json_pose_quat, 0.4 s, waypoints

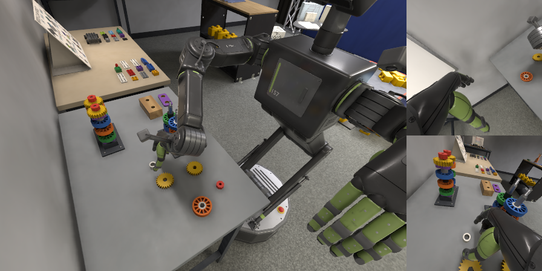R 564 -85 55, 38 -13 -91, -34 -94 -1, 45, tips 15 6 124, 15 88 126, 7 43 74, -10 40 66, -21 38 60. L 417 327 309, 0 0 -100, -100 0 0, 96, tips 15 12 123, 21 -106 124, 4 -106 125, -13 -107 122, -28 -104 102. Base. Camera 669 310 565, -42 -57 -71, -84 53 7
{"right": {"position": [0.564, -0.085, 0.055], "rotation": [0.032, 0.964, -0.168, 0.205], "gripper": 0.045, "thumb": [0.015, 0.006, 0.124], "index": [0.015, 0.088, 0.126], "middle": [0.007, 0.043, 0.074], "ring": [-0.010, 0.040, 0.066], "little": [-0.021, 0.038, 0.060]}, "left": {"position": [0.417, 0.327, 0.309], "rotation": [0.002, 0.707, -0.707, 0.000], "gripper": 0.096, "thumb": [0.015, 0.012, 0.123], "index": [0.021, -0.106, 0.124], "middle": [0.004, -0.106, 0.125], "ring": [-0.013, -0.107, 0.122], "little": [-0.028, -0.104, 0.102]}, "base": [0.000, 0.000, 0.000]}

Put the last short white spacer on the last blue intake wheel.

{"right": {"position": [0.571, -0.087, 0.036], "rotation": [0.035, 0.964, -0.163, 0.205], "gripper": 0.031, "thumb": [0.015, 0.018, 0.124], "index": [0.015, 0.076, 0.126], "little": [-0.021, 0.039, 0.059]}, "left": {"position": [0.417, 0.326, 0.309]}}
